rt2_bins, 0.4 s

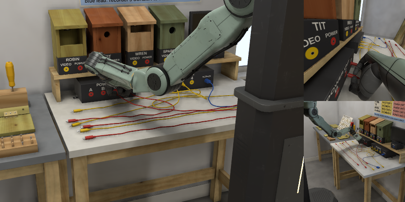R 768 149 31, 49 -1 -87, -2 -100 0, 0, tips 22 41 129, 25 66 131, 8 54 76, -14 52 67. Base. Camera -778 624 630, 86 -35 -36, -38 -93 1

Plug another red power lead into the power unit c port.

0 130 128 128 128 128 128 255 128 130 127 128 126 127 128 128 128 128 128 128 128 128 128
